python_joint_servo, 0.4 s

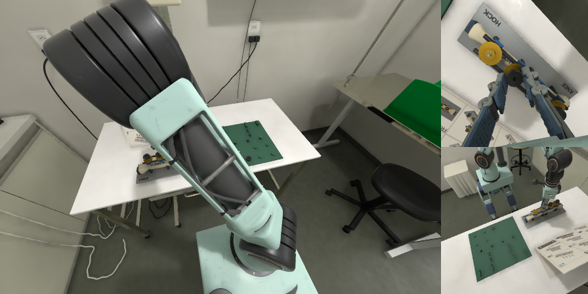R joints -55 31 -35 101 21 55 134, 462 226 899, 0 -1 -100, -83 55 0, 27. Torso joints 290. Base. Camera -6 116 1422, 62 -16 -76, -26 -97 0
arm.servo_j([-0.956, 0.547, -0.618, 1.769, 0.371, 0.954, 2.343])
arm.gripper.move(0.027)
torso.move(0.290)
base.move(0.000, 0.000, 0.000)

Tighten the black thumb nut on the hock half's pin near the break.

arm.servo_j([-1.086, 0.598, -0.799, 1.777, 0.495, 0.981, 2.908])
arm.gripper.move(0.025)
torso.move(0.289)
